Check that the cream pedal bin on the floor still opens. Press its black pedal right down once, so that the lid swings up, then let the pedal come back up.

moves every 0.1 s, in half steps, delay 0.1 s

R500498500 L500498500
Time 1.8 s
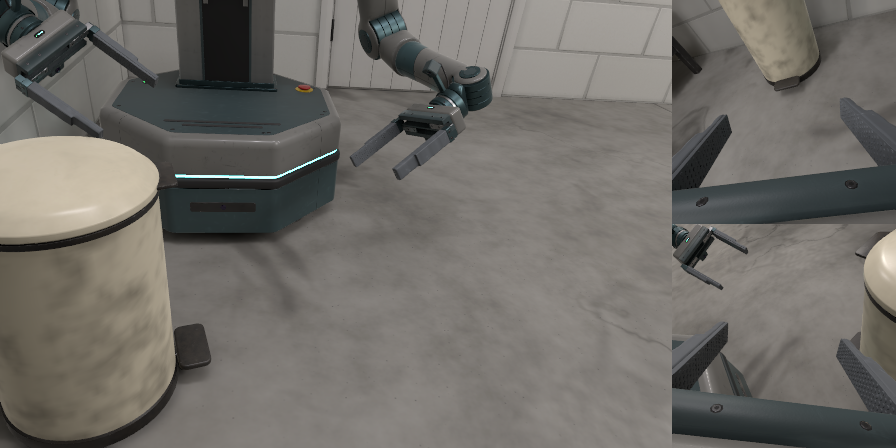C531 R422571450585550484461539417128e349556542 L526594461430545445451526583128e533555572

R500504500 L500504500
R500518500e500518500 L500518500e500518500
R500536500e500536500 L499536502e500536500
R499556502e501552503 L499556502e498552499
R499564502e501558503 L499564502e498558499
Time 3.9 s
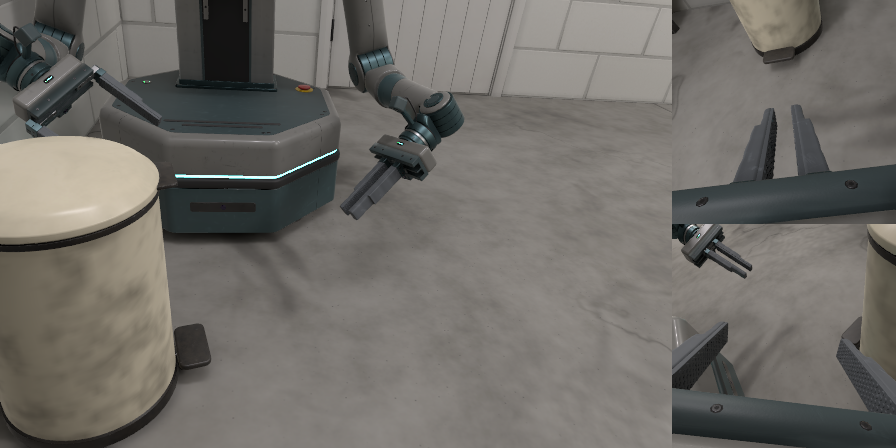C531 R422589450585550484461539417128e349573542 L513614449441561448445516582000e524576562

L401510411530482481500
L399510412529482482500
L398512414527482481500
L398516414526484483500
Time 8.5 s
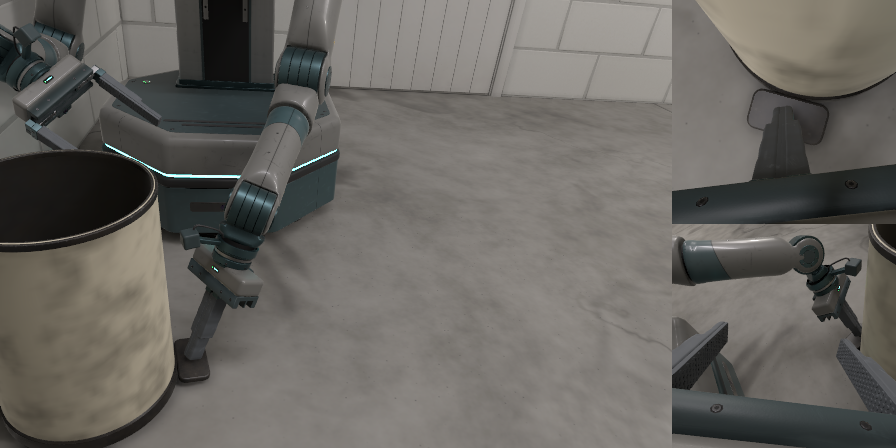C531 R422589450585550484461540417128e349573542 L455658400469590469429500570000e490566499

L501468505e506508517
L501458503e508508518
L501456503
L501456503
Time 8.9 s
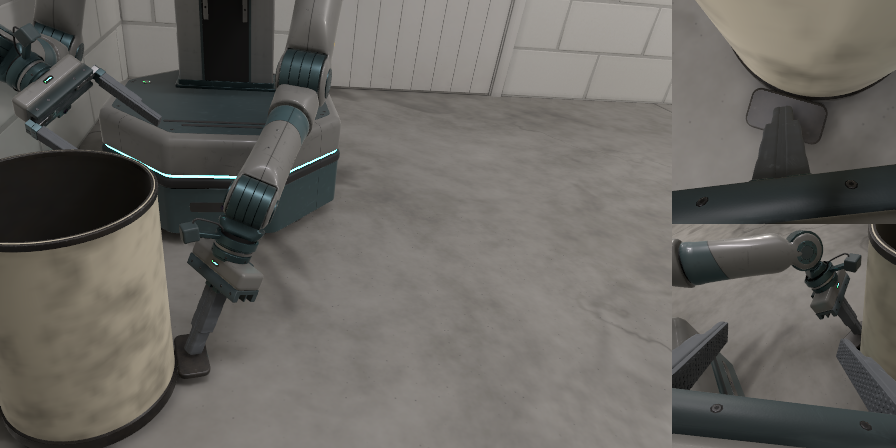C531 R422589450585550484461539417128e349573542 L456654401470590469429500570000e491567502

L504452505
L510444511
L522434525
L537424540500500500540
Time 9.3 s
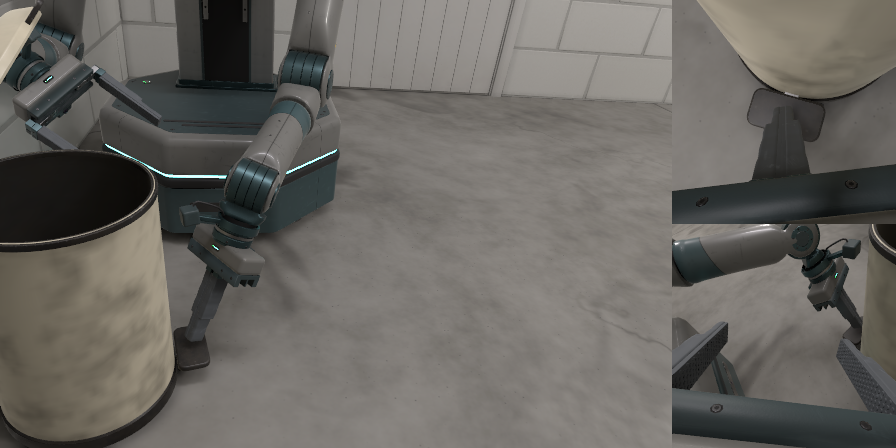C531 R422589450585550484461540417128e349573542 L456647402470590469429500570000e491569506

L555416556500500500540e539530567
L567412567500500500540
L574412576500500500540
L575412577500500500540
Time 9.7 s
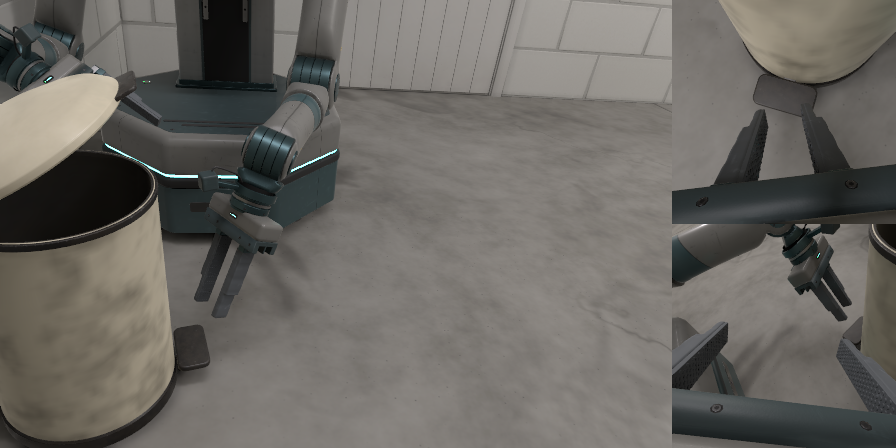C531 R422589450585550484461540417128e349573542 L465634410470590468429501570055e497574517

L568422570500500500540
L556434559502500501540
L536458537502502501519
L520476521
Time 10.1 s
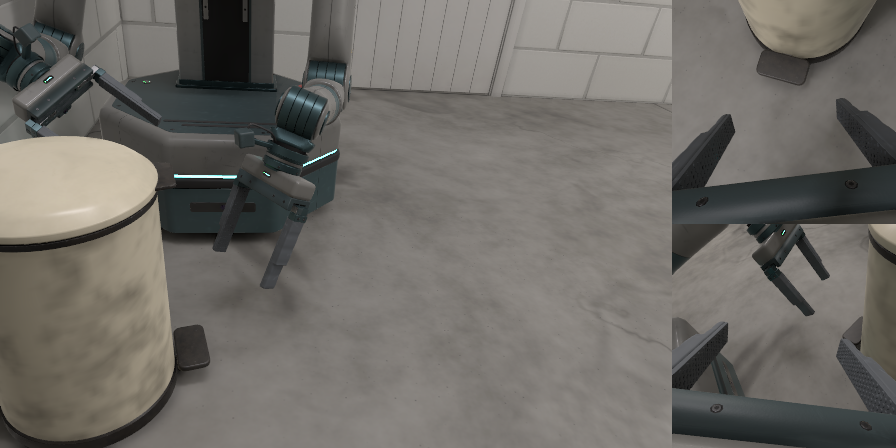C531 R422589450585550484461540417128e349573542 L475622420470590468428501570128e503576525

hold
hold
L500498500
hold
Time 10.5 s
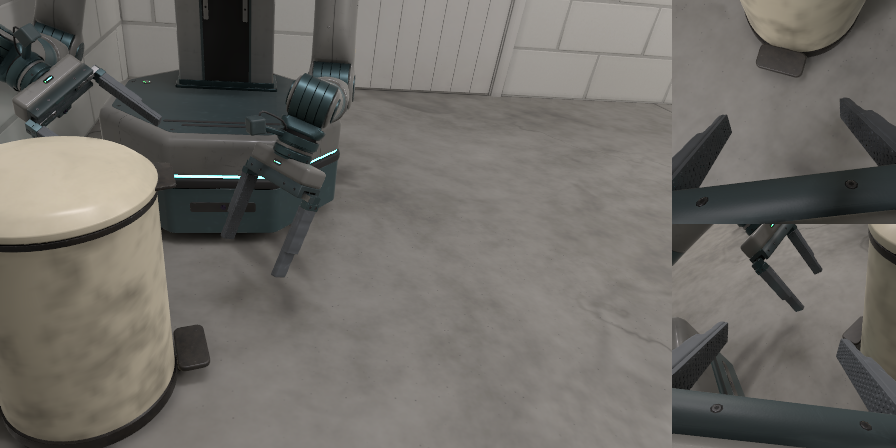C531 R422589450585550484461540417128e349573542 L476620422469590469429500570128e504577526

hold
hold
hold
hold
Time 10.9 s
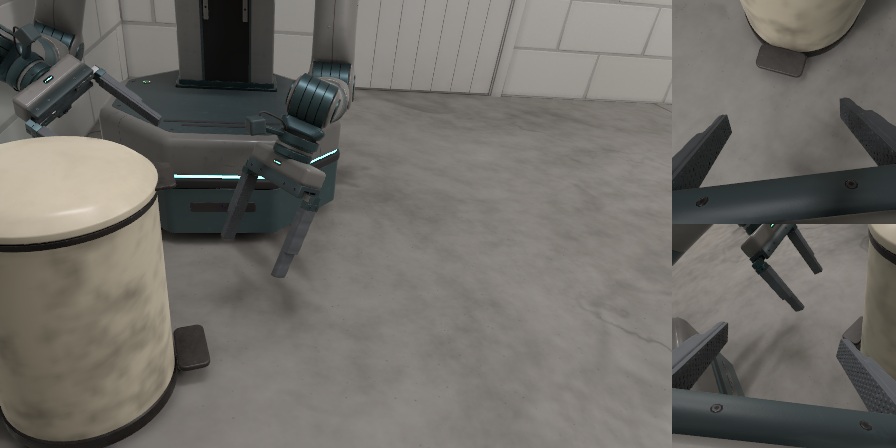C531 R422589450585550484461540417128e349573542 L476620422469590469429500570128e504577526

hold
hold
hold
hold
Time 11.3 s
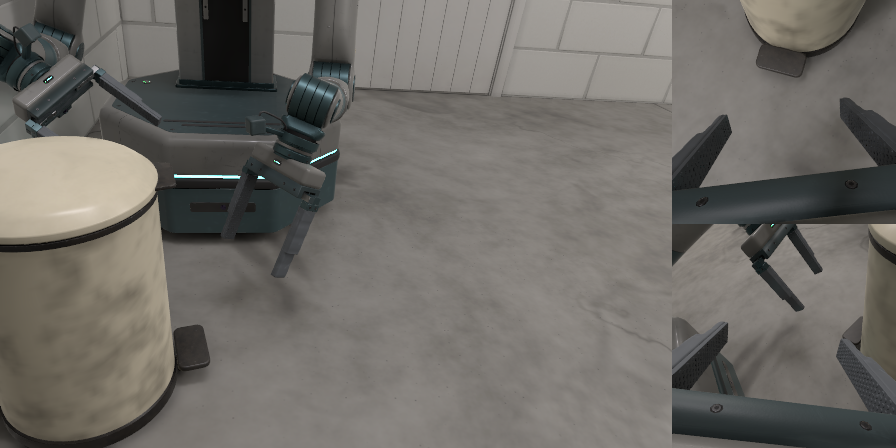C531 R422589450585550484461540417128e349573542 L476620422469590469429500570128e504577526

done
